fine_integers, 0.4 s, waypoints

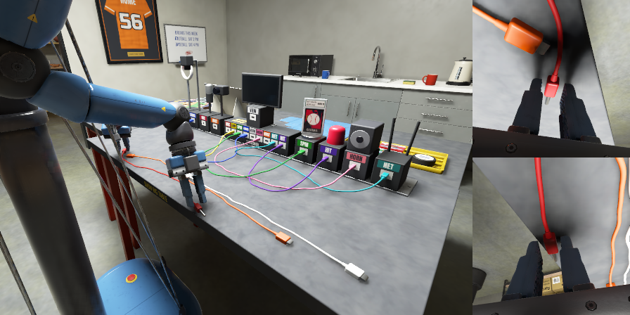R 162 -302 27, -9 -42 -90, 98 -21 0, 24. L 194 241 26, 23 36 -90, -84 54 0, 24. Base. Camera -149 -762 377, 65 65 -39, 70 -71 -1
16169,-30167,2696,21995,17688,-4917,2411,19356,24140,2631,-13110,24084,2975,2410,0,0,0

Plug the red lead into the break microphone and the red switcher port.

16191,-30250,1814,21986,17687,-4913,2411,19408,24158,1858,-13105,24086,2945,2410,8,6,2
